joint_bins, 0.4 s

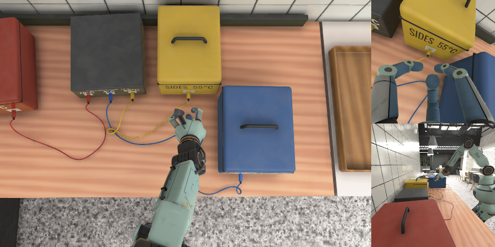R joints -5 26 114 -41 -16 121, 597 99 152, 67 24 -70, 32 -95 -3, 26, tips 0 -31 139, 10 5 146, 18 -11 96. Torso joints 280. Base. Camera 377 38 1192, 17 6 -98, 41 -91 2

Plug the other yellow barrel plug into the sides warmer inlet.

130 115 137 111 130 143 48 128 128 128 128 128 128 128 128 128 128 128 128 128
